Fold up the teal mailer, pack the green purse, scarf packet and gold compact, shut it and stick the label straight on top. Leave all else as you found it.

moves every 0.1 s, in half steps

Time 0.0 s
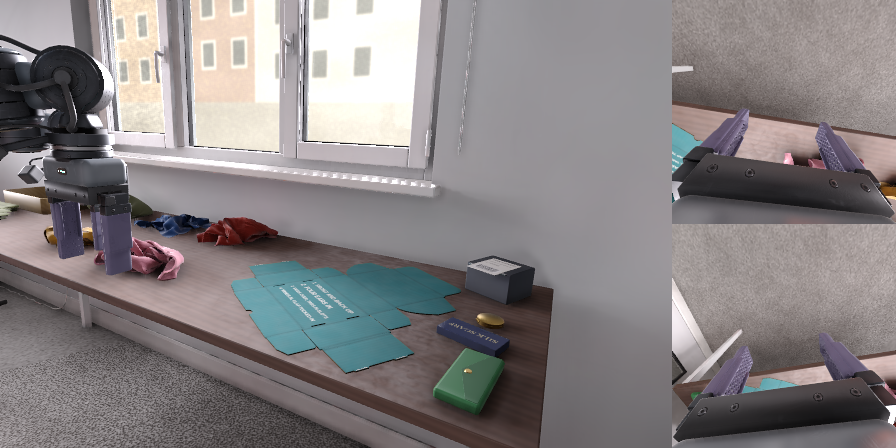C513 R427545371500600500413500549094e392493295 L383559435500600500413500549094e300499400

hold
B502501498
B508504491
B516507482
B524511474
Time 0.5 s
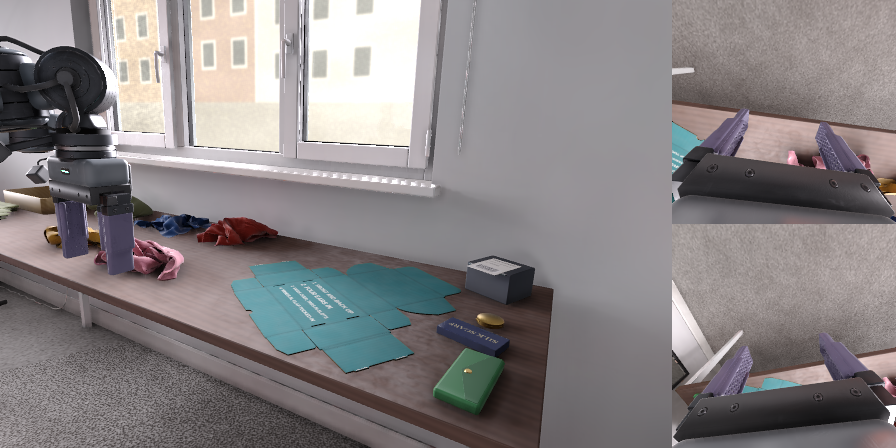C513 R428545372500600500415500553094e391493297 L387559438500600500415500553094e302499405

B531514466
B538517458
B544520451
B549522445
B554523440
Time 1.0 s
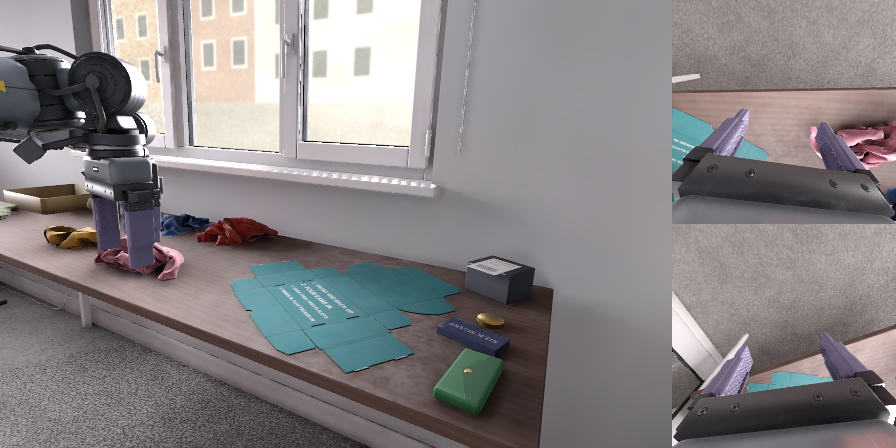C513 R433545379500600500426500567094e384493311 L405559452500600500426500567094e314499432

B558525435
B561526432
B563526430
B564527430
B564527430
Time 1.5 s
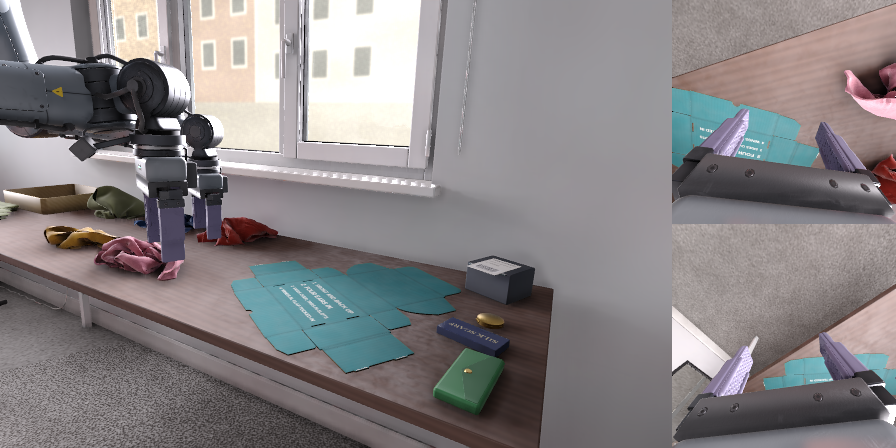C513 R443545388500600500446500584094e378493335 L435559466500600500446500584094e342499470

B563526431
B561525433
B557524436
B553523441
B548521447
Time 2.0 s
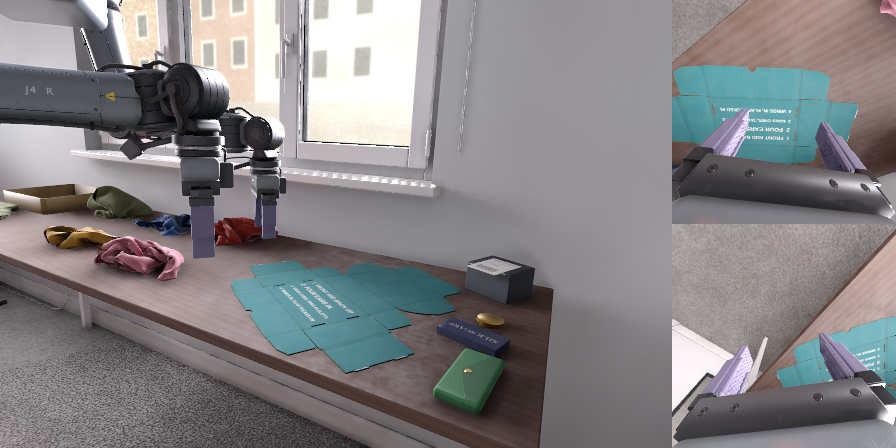C513 R454545393500600500466500594094e378493358 L463559471500600500466500594094e377498498

B542519453
B536516460
B529513467
B521510475
B514507484
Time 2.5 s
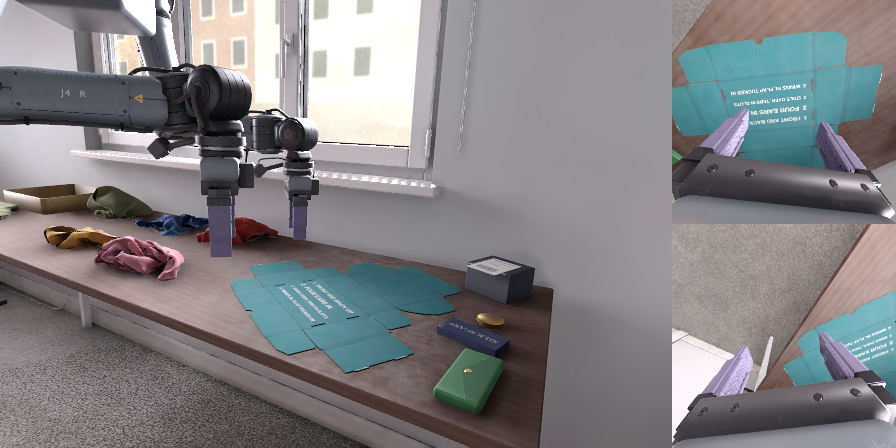C513 R461545395500600500481500598094e381493371 L482559470500600500480500598094e400498510

B506503493
hold
hold
hold
hold
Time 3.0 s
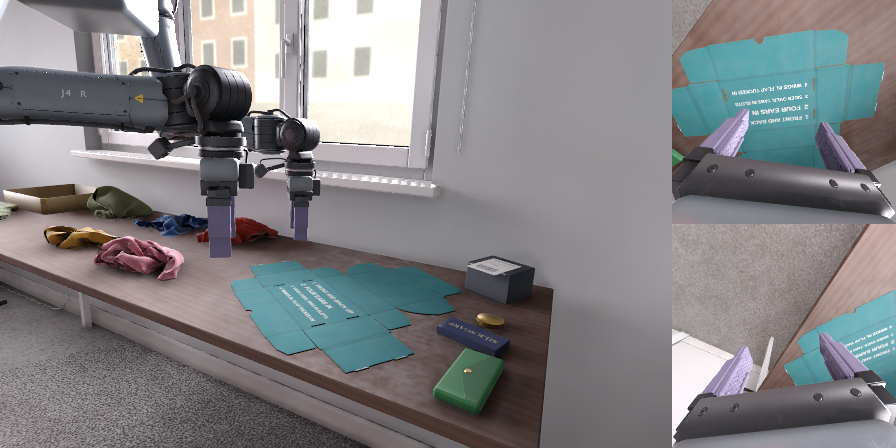C513 R461545395500600500481500598094e382493372 L482559470500600500481500598094e401499510

hold
hold
R500504500 L500504500
R500514500e500514500 L500514500e500514500
R500530500e501532497 L500530500e500532500
R500544500e500542500 L498544501e500542500
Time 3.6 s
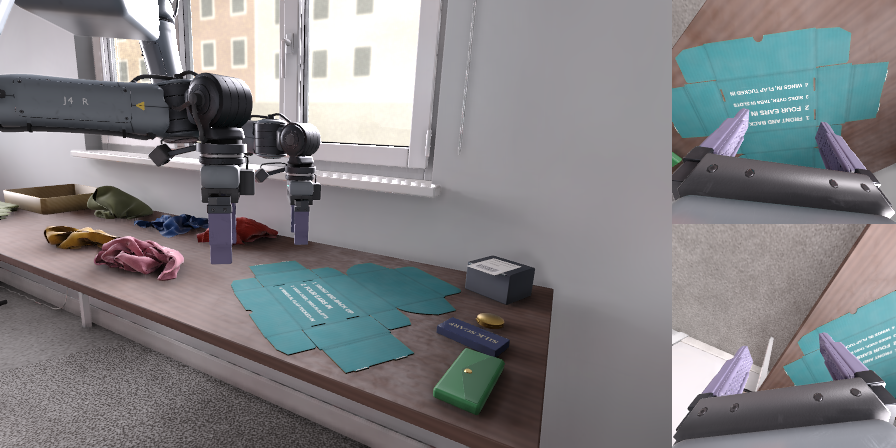C513 R461549395500600500481500598094e381496372 L482563470500600500481500598094e401502510

R500546500e499544506 L500546500e500542500
R500542500e498542501 L500542500e500542500
R500530500e501536490 L500530500e500538500
R500514500e504518491 L500514500e500522500
hold
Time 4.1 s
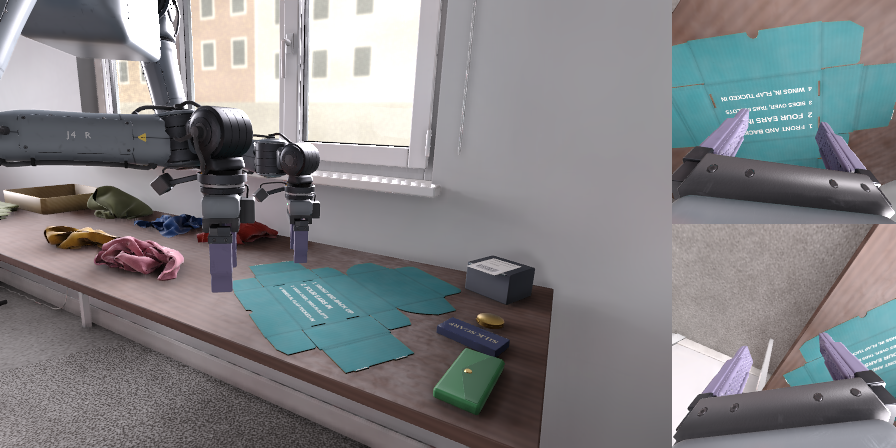C513 R461558395500600500481500598094e382506371 L482572470500600500481500598094e401512511

hold
hold
R500500500
hold
R501500502
R502502508500496500500
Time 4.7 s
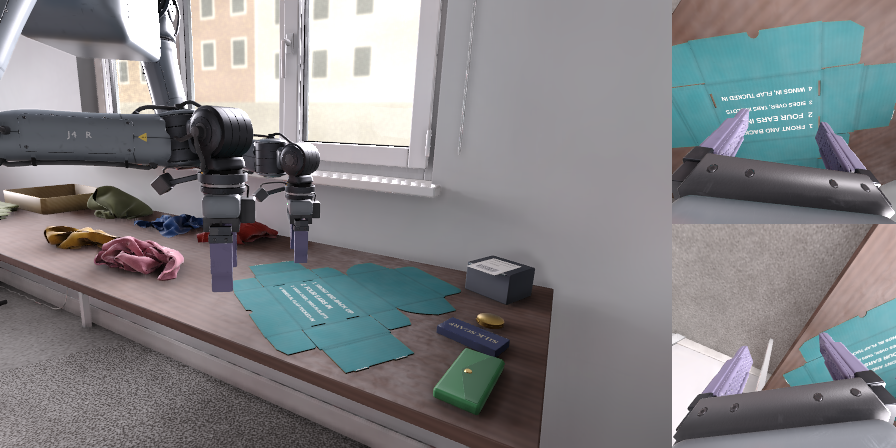C513 R461558395500600500481500598094e382506372 L482572470500600500481500598094e401511511

R507504515497492499500
R510506524496486498500e511502495
R514508534494482499500e513504499
R513512544493480497500
R514514553494476494500
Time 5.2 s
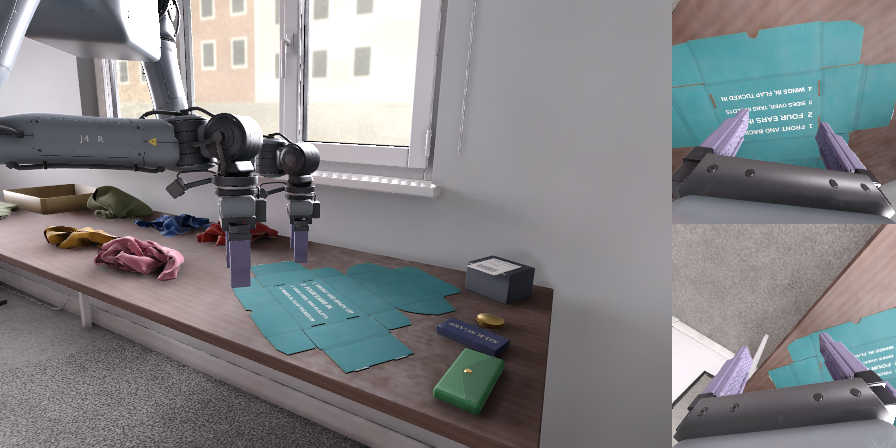C513 R464561404502600495466505594094e386506370 L482572470500600500481500598094e401511511

R512516561494470494500e525504494
R508518570494466494500e525504494
R499522578495462491500e530502491
R490526583495458491500e533500489
R476530587498456492500e533500489
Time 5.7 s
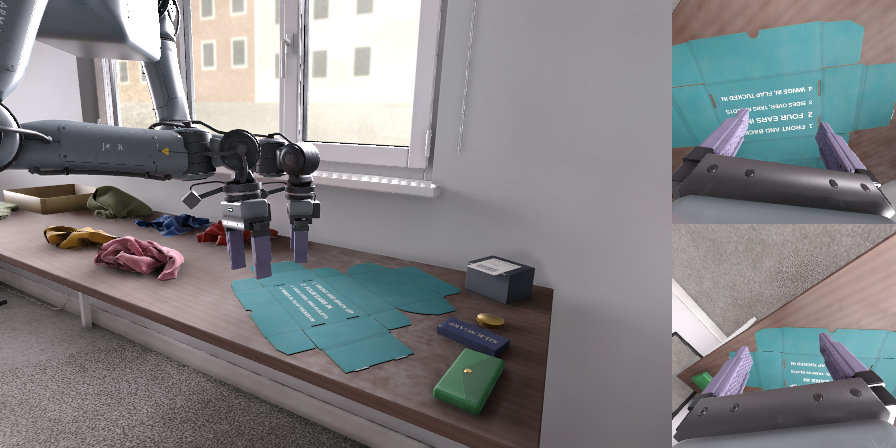C513 R464567425512599491436514575094e395507366 L482572470500600500481500598094e401511511

R460536591499454494500e535500488
R446540587501450494500
R443536591507450493500
R457522606515452491500e559502504
R482502619522454486500e572502514
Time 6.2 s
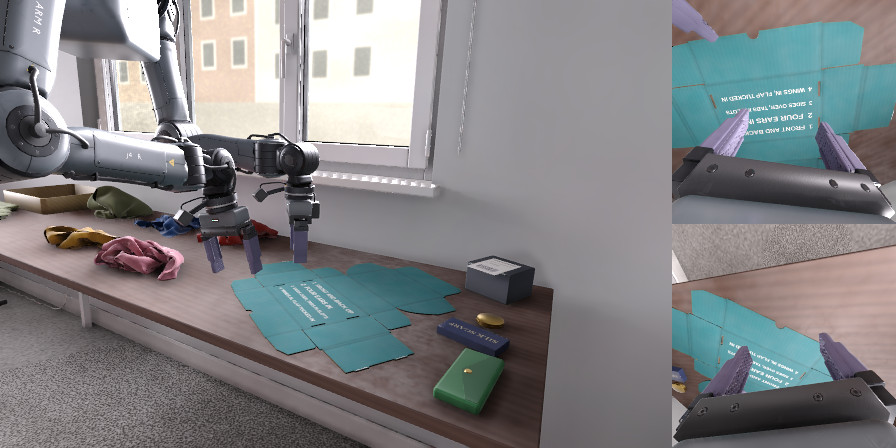C513 R452575451522598504411518541094e410506363 L482572470500600500481500598094e401512511

R500486622527460486500e578500525
R499480616528462488500e581496528
R490482602525462491500e582492527
R481488584522460494500e584486526
R476494564517460497500e585478523
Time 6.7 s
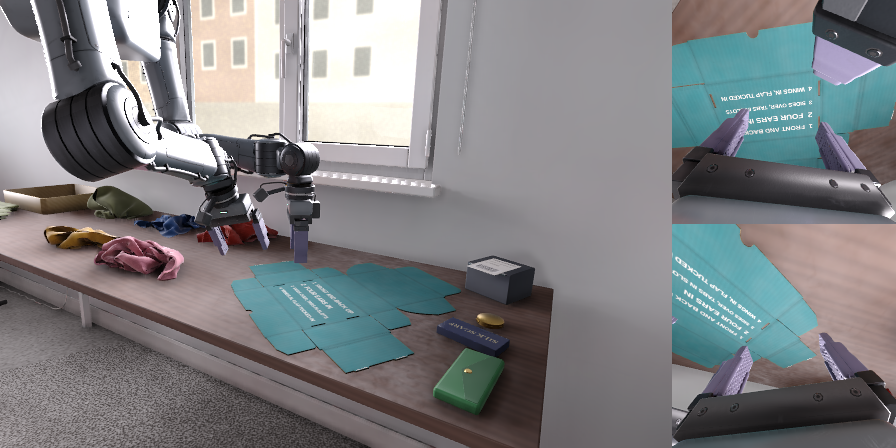C513 R450571478524591533403522510094e434504370 L482572470500600500481500598094e401511511

R472502543510462501500e585472523
R473510521505464504500e582466522
R477518500500466504500e578460520
R482524478494468506500e574456518
R490528461488472507500e570454518
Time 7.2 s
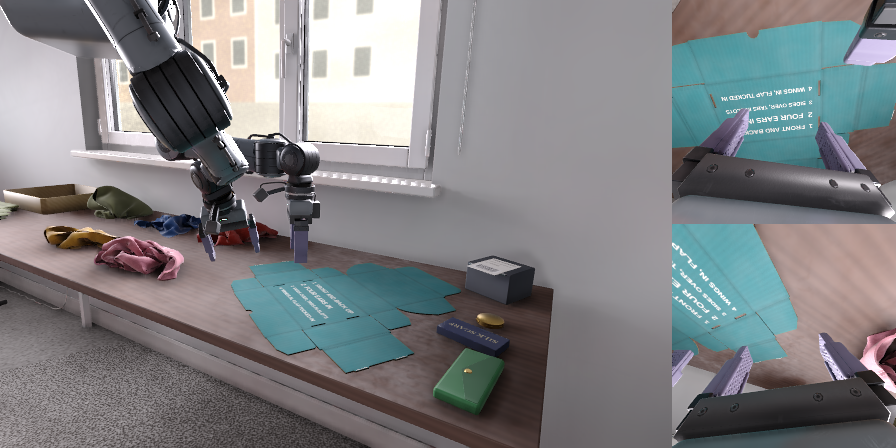C513 R443576478509592538404518479094e455495376 L482572470500600500481500598094e401511511

R500530446484476508500e564452517
R510528435481478507500e559450515
R518526426480482505500e552450512
R525524422477488505500e547452511
R528518419477492505500e541456513
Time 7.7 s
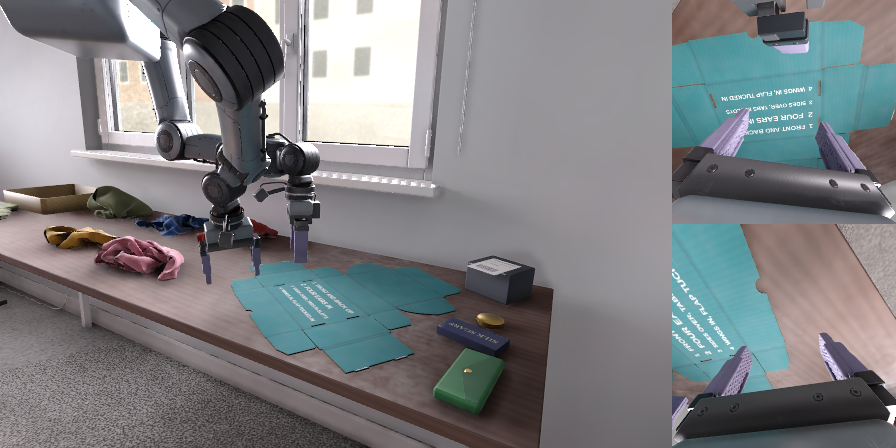C513 R447583461499597523408508462094e471481379 L482572470500600500481500598094e401511511

R531512425476492503500e535458511
R535508427478494502500e530462510
R532506433480498503500e524466509
R527502441482500502500e520470506
R522498456486500499500e516476507
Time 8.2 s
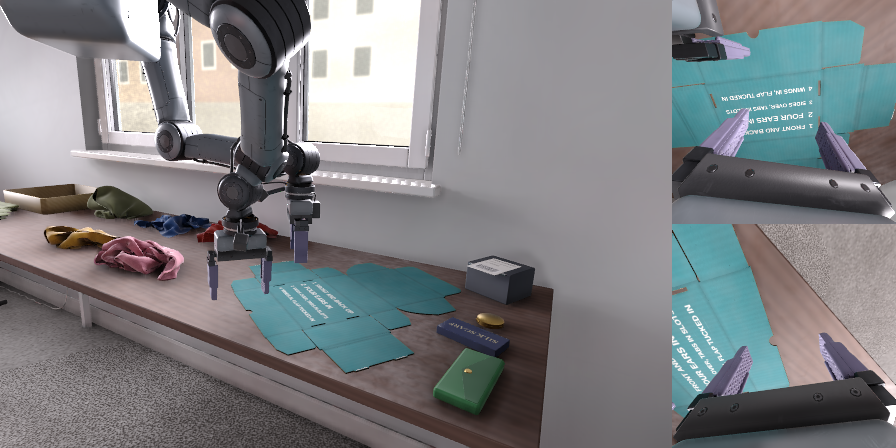C513 R456585440497600503409498458094e478471381 L482572470500600500481500598094e401511511

R518500468490500499500e510484505
R511500479493498500500e507490503
R505500490e504494502
hold
R500500500
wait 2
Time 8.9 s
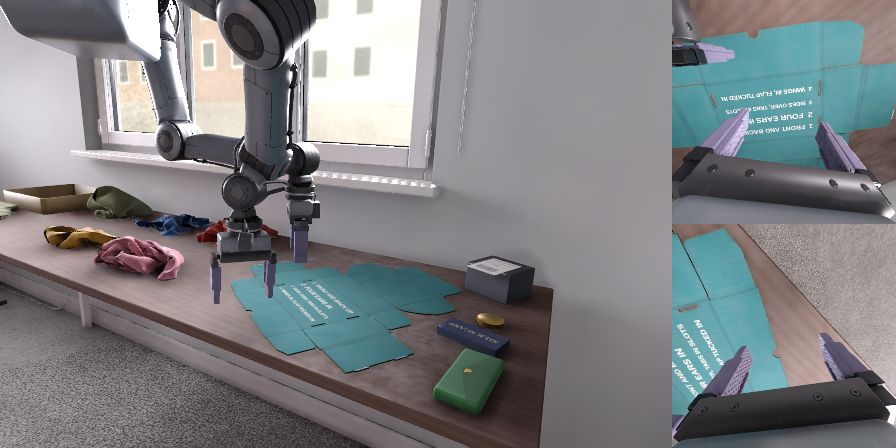C513 R458585436497600499410497458094e480468382 L482572470500600500481500598094e401511511

R500500500500502500460 L513526529502486496496
R500500500500502500460 L525554560504472491500
R499500503500500500460 L529564574504466488500
R499506503 L526566566503468489500
R502534499500500500460 L517576539503480493500
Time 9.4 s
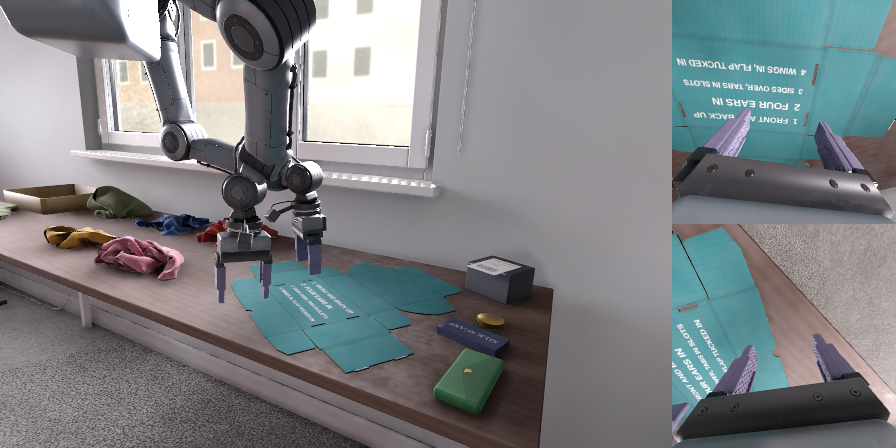C513 R458585437497600498409497458070e480469382 L488585484507600503459500591090e403512516

R503562501500500500460 L506580513
R503556501500500500460 L499562498
R501534502500500500460 L497536499
R503514501 L498518501
hold
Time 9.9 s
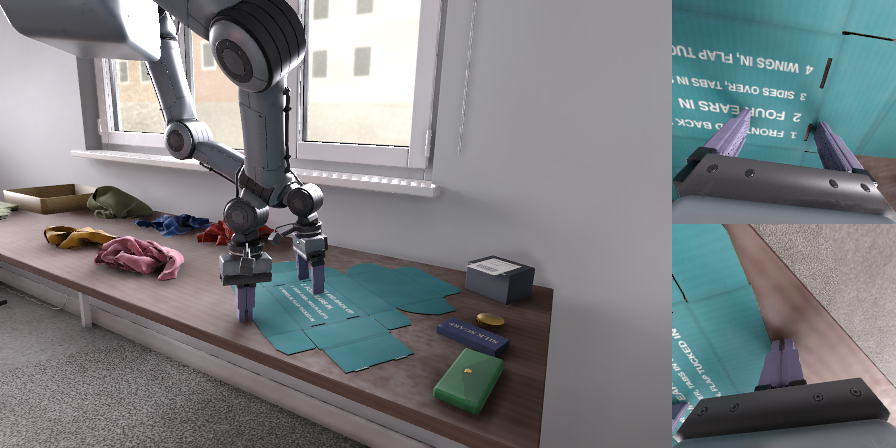C513 R459597437497600498409496458000e477475385 L489597485508600504457500590090e406510514

L497518502
hold
hold
hold
R499498498
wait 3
R498504497 L498516501
R498508497
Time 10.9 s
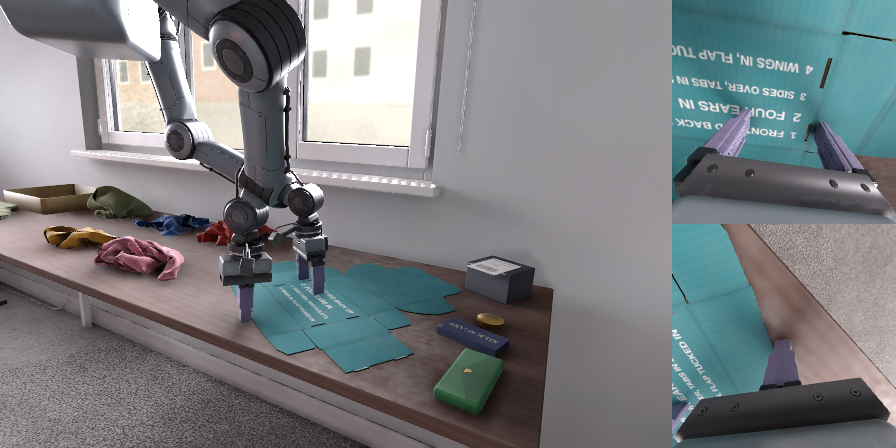C513 R458597437497600498409497458000e477475385 L489597485507600503457500590090e406511514

R502506499
R508502505
R513500506500502500500
R517500508
R509502504500500500500
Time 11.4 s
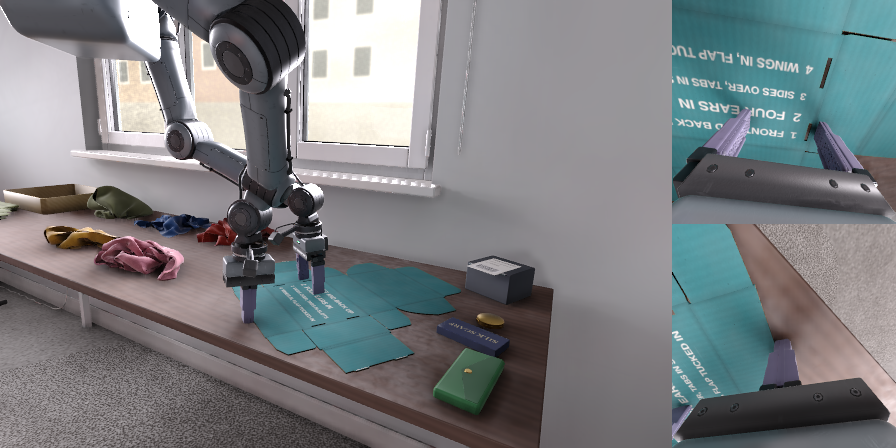C513 R460597437496600498409496459000e476476386 L489597485507600504457500590090e406511514

hold
hold
R505498504514500501500
R505496504528500504500
R505492504534500502500e479494417
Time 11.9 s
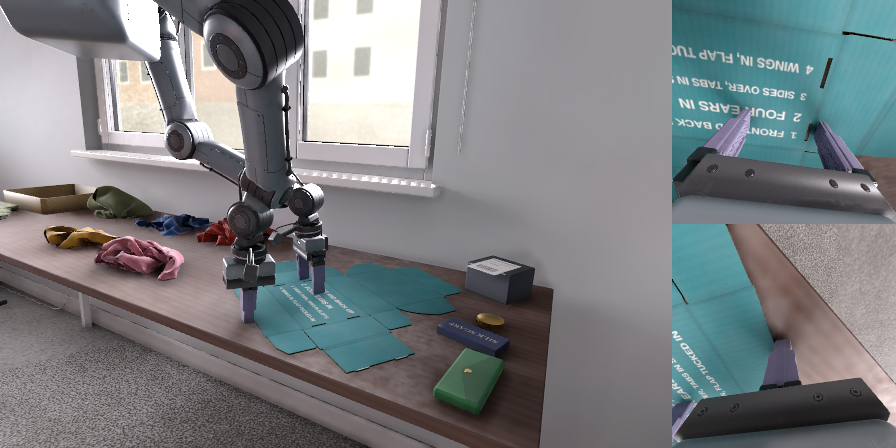C513 R460597437495600505409497458000e476474380 L489597485507600504457500590090e406511514

R506490506536500501500
R506486506536498497500
R509480506534494493500
R515468509529490487500e477488444
R523460514525488480500e475488445
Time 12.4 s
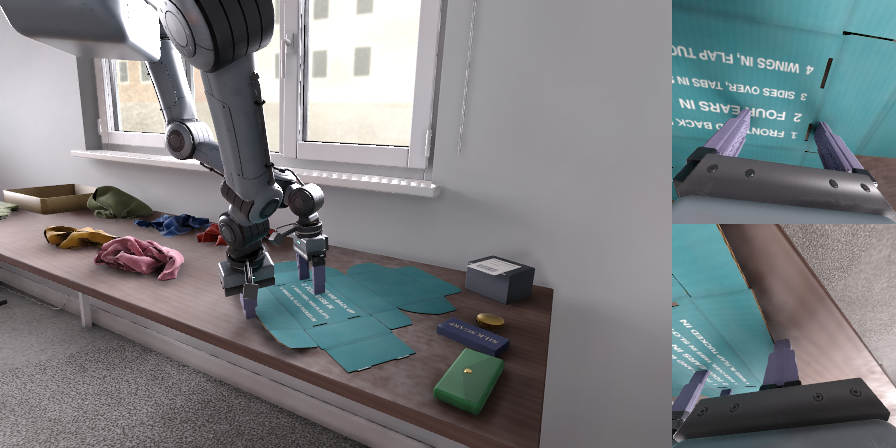C513 R461593438497593537412514455000e469472361 L490597485508600504456500590090e406510514

R531454521518492480500e485486460 L494516501
R540452527513498483500
R550458532509500488500
R555470536506500494500
R556488538500502504500
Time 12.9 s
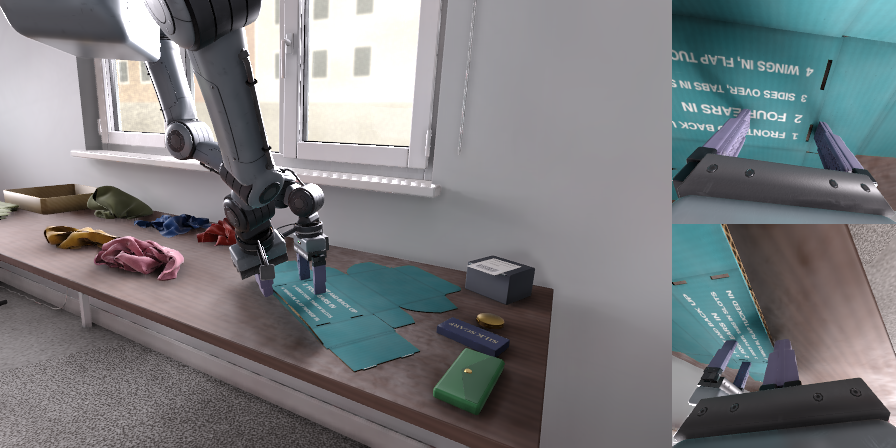C513 R471583443505589546416529454000e469468356 L490597485508600504456500590090e406510515

R553504533494502513500
R551512530494500520500
R547518527495498522500
R546526526495500519500
R539530521495500515500e518512564
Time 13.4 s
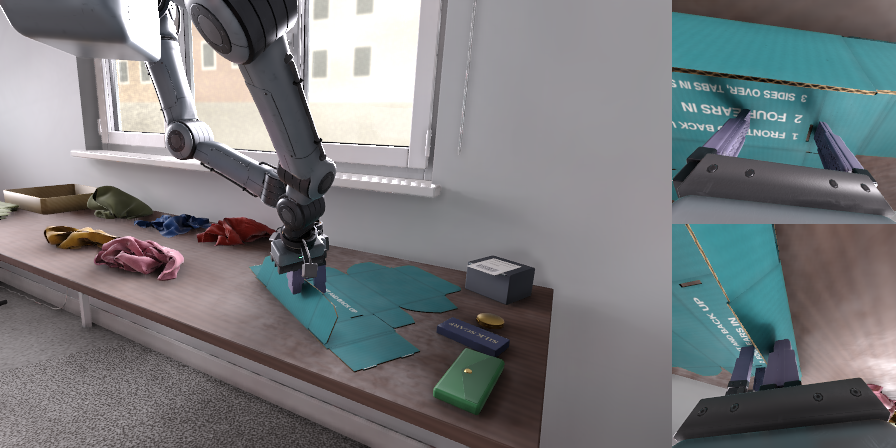C513 R482585450491590542413514452000e476469370 L490597485508600504456500590090e406511514

R521522511496500509500
R506508501
R491494494499502494500
R480486487496502486500
R471482483493502485500
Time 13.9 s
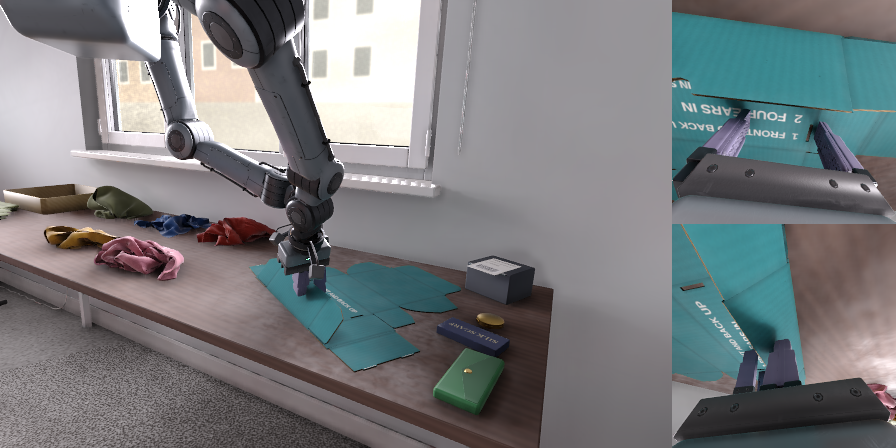C513 R484586451490591540413512453000e477469372 L490597485508600504456500590090e406510514

R467484480494502487500
R467488480493502488500
R465490482492502486500
R464494480492502486500
R460500477492502486526e494500487
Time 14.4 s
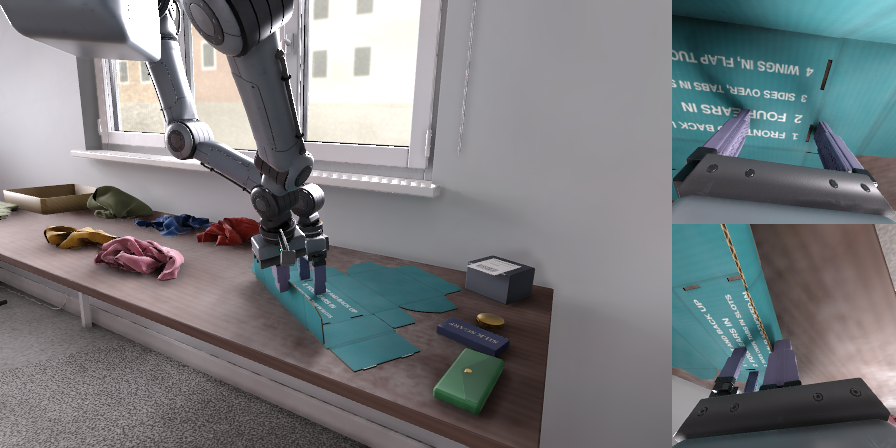C513 R475583446503594533414519453000e474468365 L490597485508600504456500590090e406510514

R463498478493502485500
R467490480497502483500
R480486487501504478500
R494484494506504475500
R504484500508502471500e474512474
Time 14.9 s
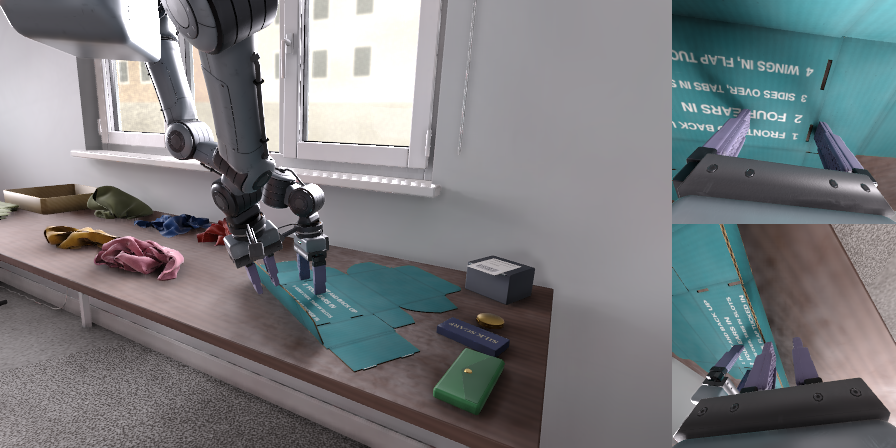C513 R469580442521592532417534456026e471468359 L490597485508600504456500590090e406511514

R509484499506502475500e472516473
R508486502499502494500e488506488
R513488506492500510500
R511492507495500510500
hold
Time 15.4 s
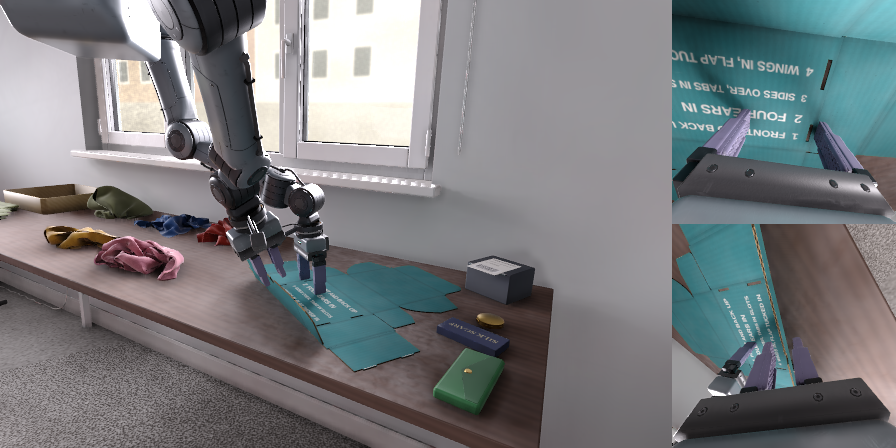C513 R473576443526591530419538456026e469469357 L490597485508600504456500590090e406510514

R496502498
R499500498498500501500
hold
hold
R497502499
hold
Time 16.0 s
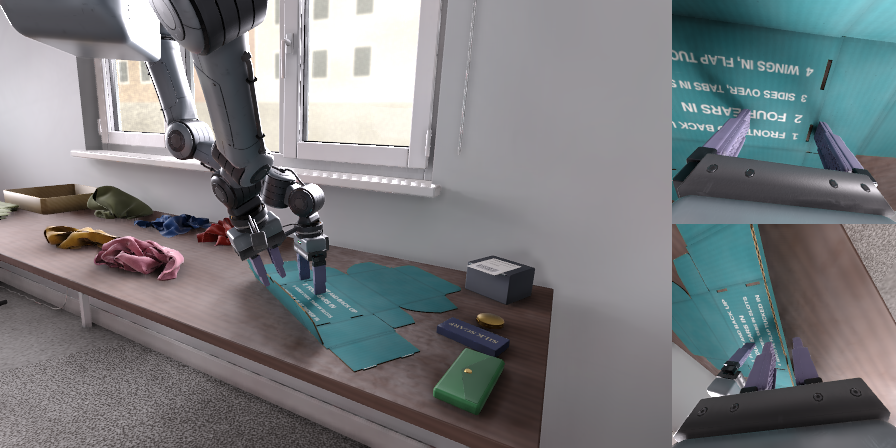C513 R473576443526592530418537456026e469469357 L490597485508600504456500590090e406510514

R506514501502498499500
R520536506504496495500
R527550509503496493474
R521552511
R514538508
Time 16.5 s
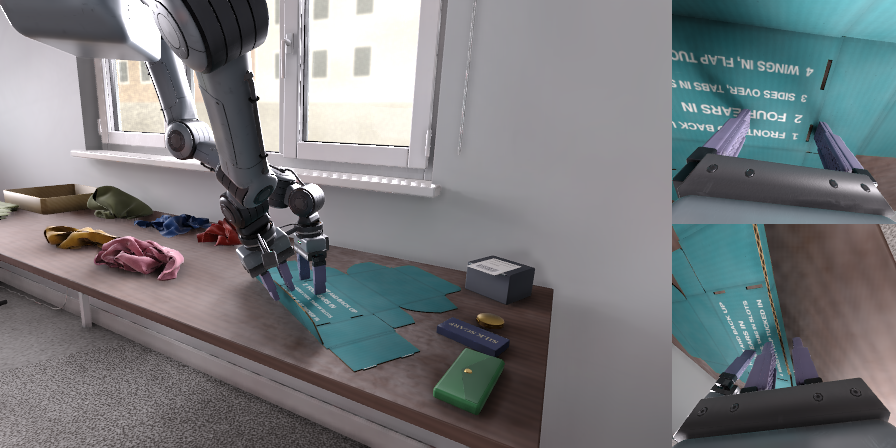C513 R477584444528591532421541455026e469474362 L490597485508600504456500590090e406510514

R505518504
L492504502
L491484501
R485500507 L484474505500500500500
R468500520 L476480510500498500500
